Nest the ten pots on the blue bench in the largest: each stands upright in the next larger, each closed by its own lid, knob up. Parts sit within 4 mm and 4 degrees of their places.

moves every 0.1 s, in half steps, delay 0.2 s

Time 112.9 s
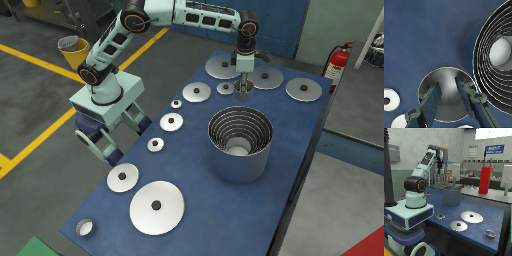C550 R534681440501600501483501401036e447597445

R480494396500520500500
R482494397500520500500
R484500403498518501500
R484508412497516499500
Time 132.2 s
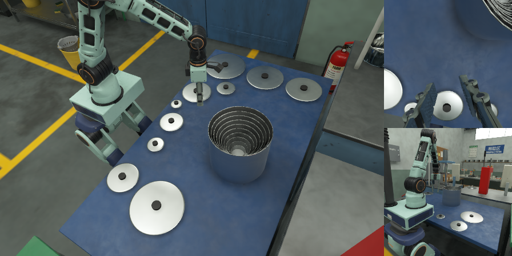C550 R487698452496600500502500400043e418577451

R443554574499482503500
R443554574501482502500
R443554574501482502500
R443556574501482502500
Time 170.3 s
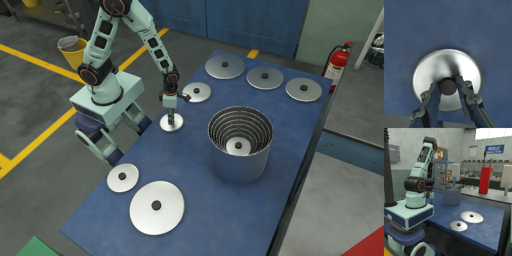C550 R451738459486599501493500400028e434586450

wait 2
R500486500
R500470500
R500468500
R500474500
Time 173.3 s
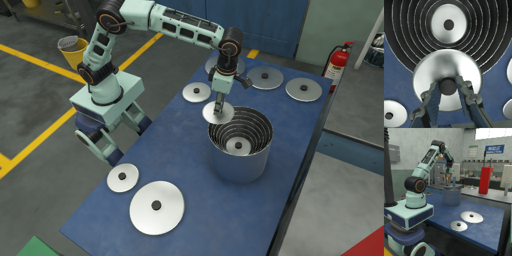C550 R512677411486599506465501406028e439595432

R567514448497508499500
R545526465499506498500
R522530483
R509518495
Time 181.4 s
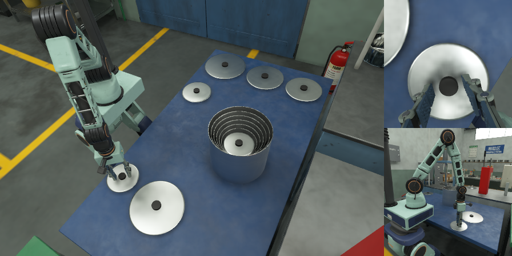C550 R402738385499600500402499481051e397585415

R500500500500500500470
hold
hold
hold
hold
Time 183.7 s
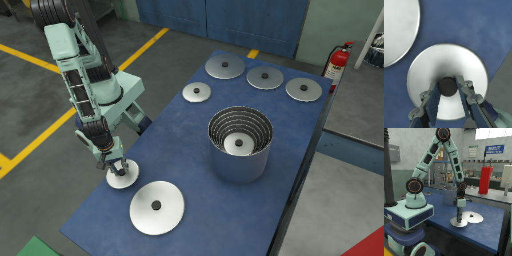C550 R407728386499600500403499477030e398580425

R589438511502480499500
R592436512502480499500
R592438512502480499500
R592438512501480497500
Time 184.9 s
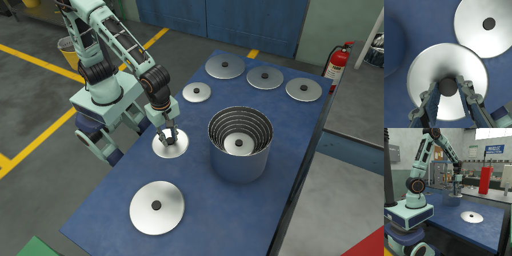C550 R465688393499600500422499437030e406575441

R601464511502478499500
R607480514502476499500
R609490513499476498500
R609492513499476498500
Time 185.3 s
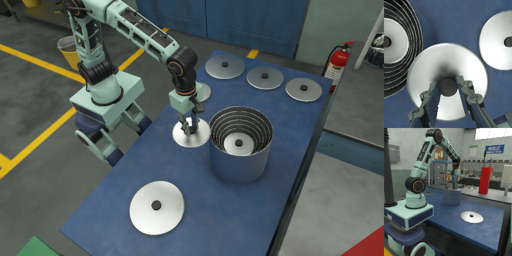C550 R484679395499600501432499426030e413578438

R610494515499476498500
R609498513499476498500
R605502514501478497500
R594510511501480497500
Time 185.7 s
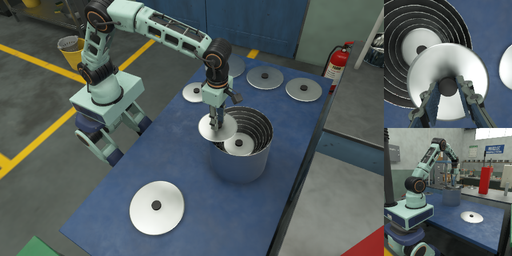C550 R511678399498600500449499414030e433591431

R565522509499486498500
R535528505499492498500
R514518501
hold
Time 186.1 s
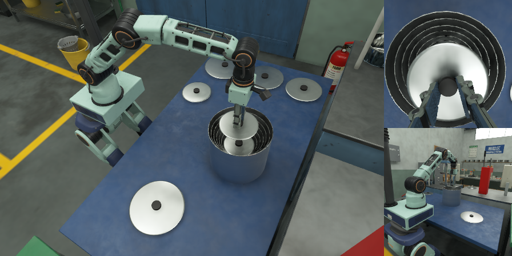C550 R526682401498600500459499409030e445602429

hold
hold
hold
R500526500499500498508
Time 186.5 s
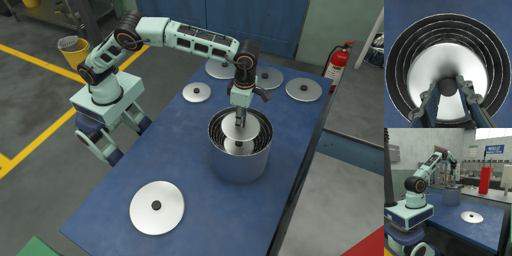C550 R527683400499600500459500409030e445603429

R500556500
R499578498
R499582498499500498500
R498570501
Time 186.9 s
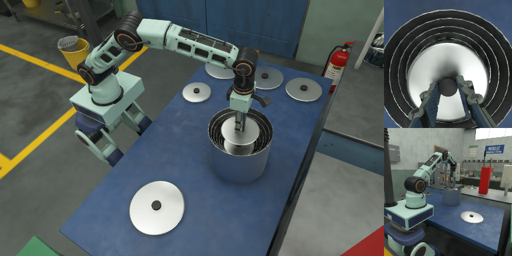C550 R527691400500600500459500409031e445603428

R498548501
R500526500
hold
hold
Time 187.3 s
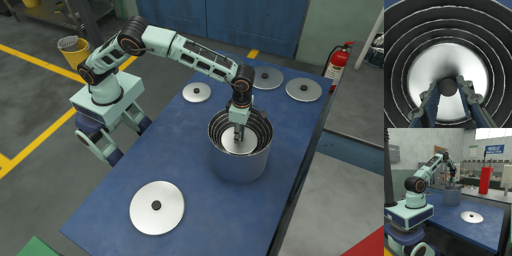C550 R526705400500600499459500409031e447606427

hold
hold
R500506500
R500512500
R500512500
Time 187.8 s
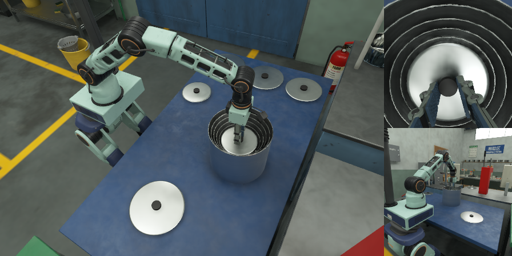C550 R527705400501600499459500409031e448607427

R500508500
R500506500
hold
hold
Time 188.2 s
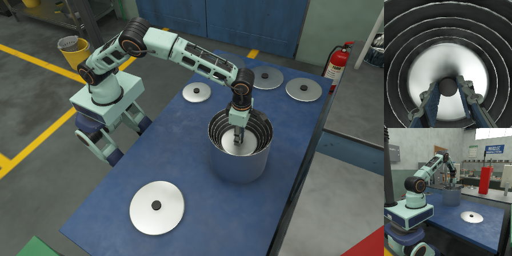C550 R527707400500600499459500409031e448607427

R500502500500500500514
hold
hold
hold
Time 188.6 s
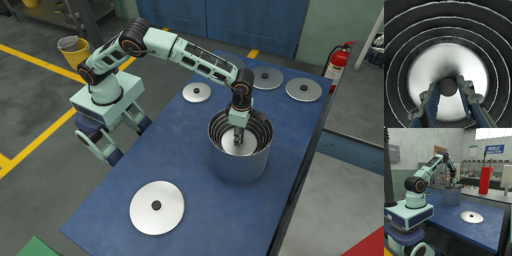C550 R527708400500600499459500409035e448607427

hold
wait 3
R500474500
R500444500
R500412500
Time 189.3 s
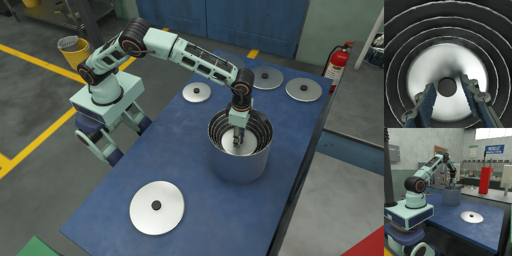C550 R527706400500600500459500409045e448607427

R499402505501498502509
R492406523501494502500
R482426545500490500500
R473462573500484500500e462452526
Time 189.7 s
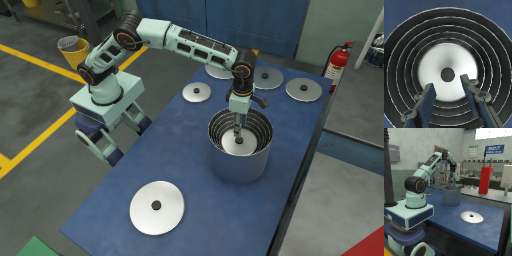C550 R526686402500600500461500408054e444601430

R464490594501480502500
R461506601501478502500
R460506604501476502500
R460510604501476502500
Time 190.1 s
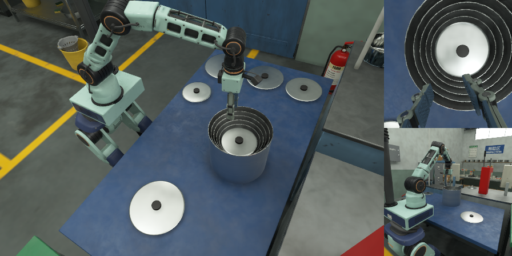C550 R519682421501600499474500403054e435590437

R460516604501478502500
R462528598501478502500
R464540597501478502500
R467550591501480502500
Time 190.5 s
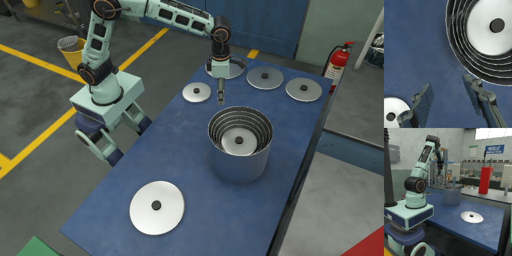C550 R510686444500600499492499400054e428583446

R465554592503480501500
R466554589502480499500
R466556589500480500500
R467556591501480502500
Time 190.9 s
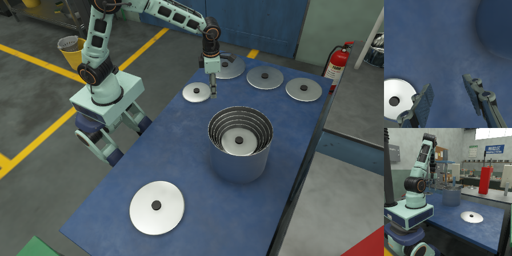C550 R502697463500600499507499400054e428582451

R466556589503480501500
R464556590502480499500
R464556590500480500500
R467556591500482500500
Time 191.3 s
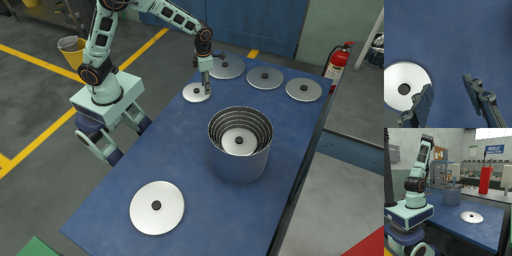C550 R496708480500600500521500402054e431583455

R468556588503482501500
R466554584503480501500
R469550578500482500500
R476538562500486500500e527520531
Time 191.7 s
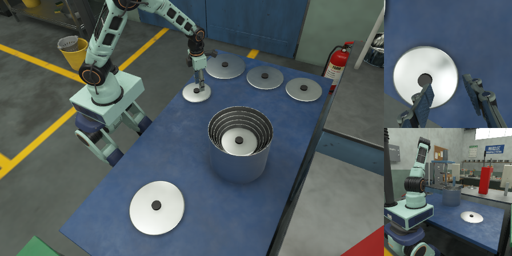C550 R487722502499600500537500407054e440588466

R485524541502492499500
R493512520502496499500
hold
hold
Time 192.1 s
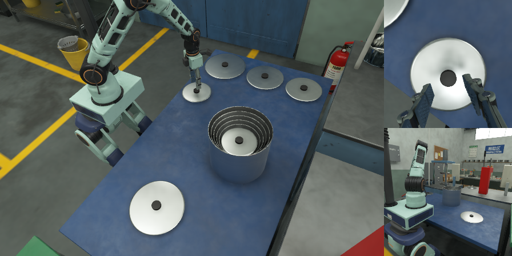C550 R483728512500600499543500410054e444591471

hold
R500516496
R500534493
R501540495503500501500
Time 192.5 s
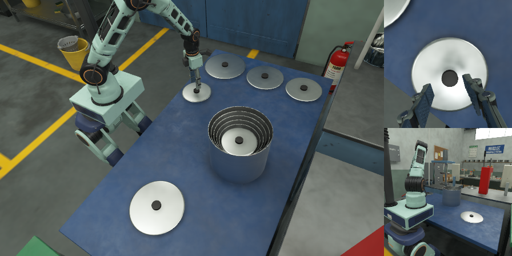C550 R483729511500600500543500410054e444592471

R501536497
R501528497500500500500
R500518500
R501508502
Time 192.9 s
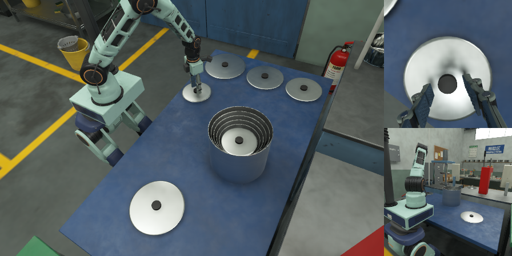C550 R483737510499600501543501410054e449596473

hold
R500500500
R500500500500500500470
hold
hold
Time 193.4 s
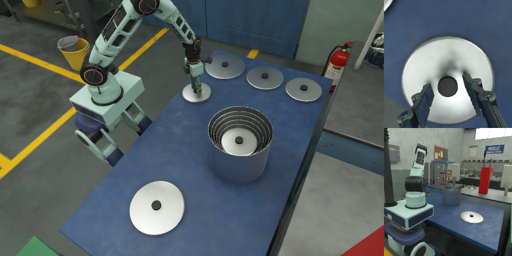C550 R484738511499600500543501410054e449597473

hold
hold
hold
hold
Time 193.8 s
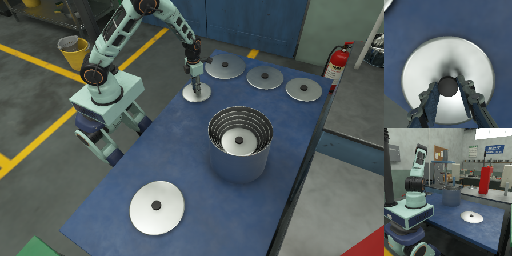C550 R484738511499600500543501410033e449597473

hold
R500486500
R500470500
R499466498
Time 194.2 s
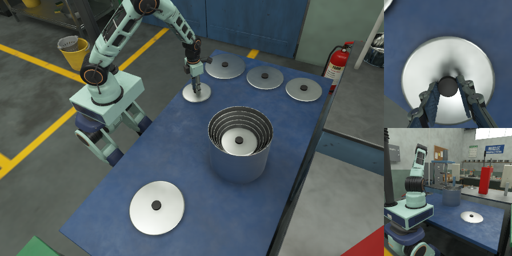C550 R484738511499600500543501410032e449597473

R499474498
R500486500
hold
hold
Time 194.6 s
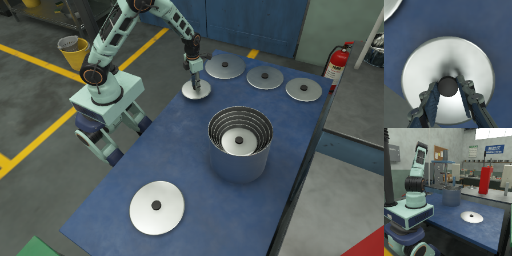C550 R483732510499600500543501410032e446593471

hold
R506484483500504500500
R515466461500508500500
R523448440500512500500
R528440428500516500500
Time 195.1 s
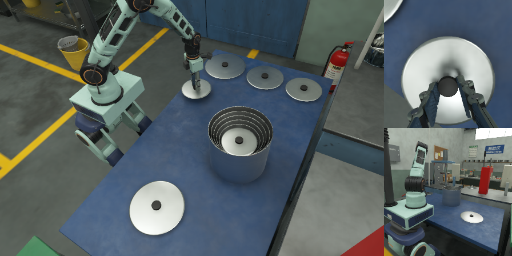C550 R485729508500600500542500409032e444591468

R530434420500518500500
R530434420500518500500
R531432422500518500500
R529434423498518501500
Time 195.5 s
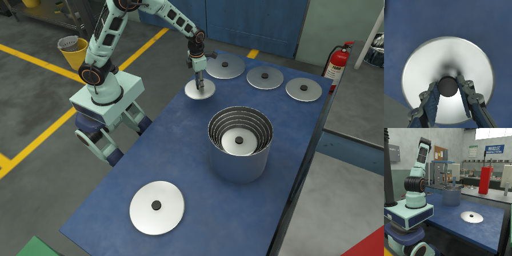C550 R491716492500600501530501405032e435585459

R529434423498518501500
R531434422500518500500
R530434420500518500500
R530434420497518499500
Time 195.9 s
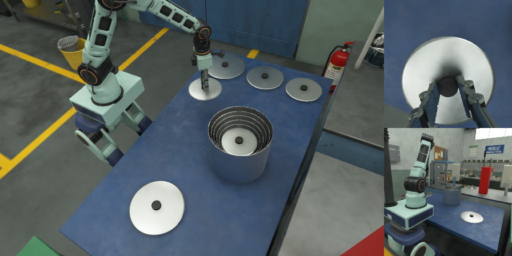C550 R497701475500600501517501401032e428581453

R531436422497518499500
R531438422498518501500
R533446417500518500500
R533460409500520500500
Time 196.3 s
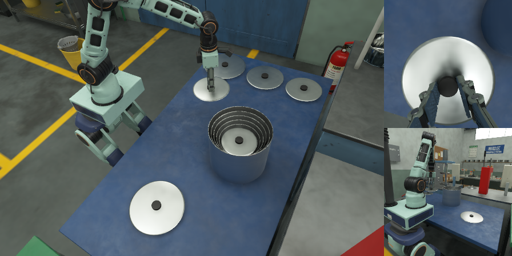C550 R503689460500600500505500400032e425580450

R535476404499522498500
R538488402497522499500
R539492399498522501500
R540494401500522500500
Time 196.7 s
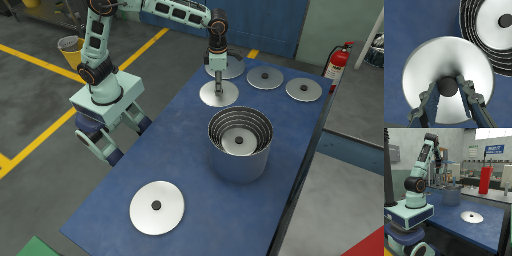C550 R511680441500600501490501401032e427582445

R539496399499522498500
R538496402497522499500
R537502407497522499500
R531512418499520498500
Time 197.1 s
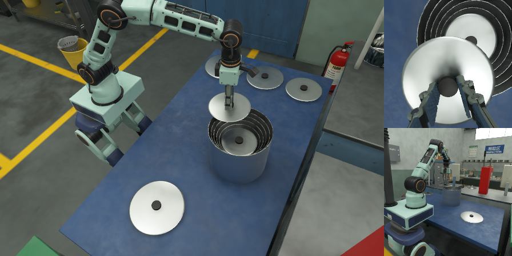C550 R520678416499600501471500404032e438593435

R522522441499514498500
R512526468e510522481
R506516490e501510490
R502504499499502498500
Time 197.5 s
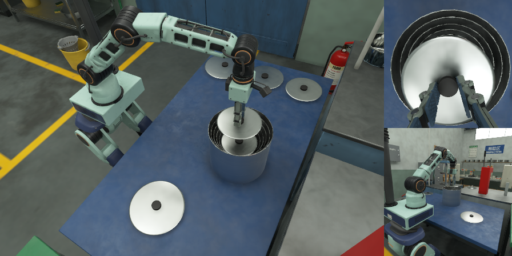C550 R526681401499600501459500409032e444602429

hold
hold
hold
R500522500500498500508
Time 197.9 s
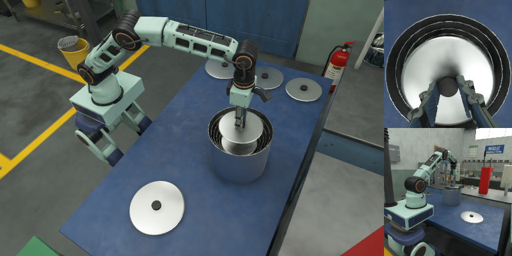C550 R527683400500600500459500409032e444602428

R500546500
R499566498
R499570498
R500558500
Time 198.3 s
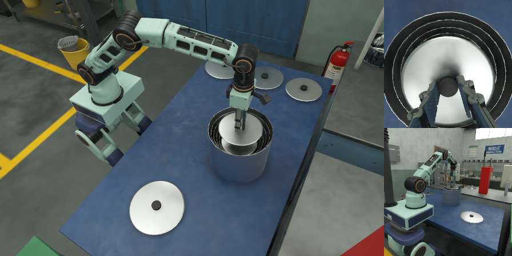C550 R527688400500600500459500409033e445603428

R500540500
R498520501
hold
hold
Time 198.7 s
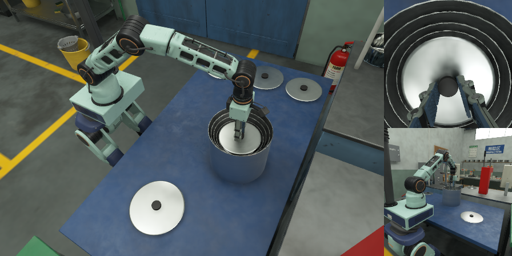C550 R527701400500600500459500409033e447606426

hold
hold
R502504499
R502510499
R503514501
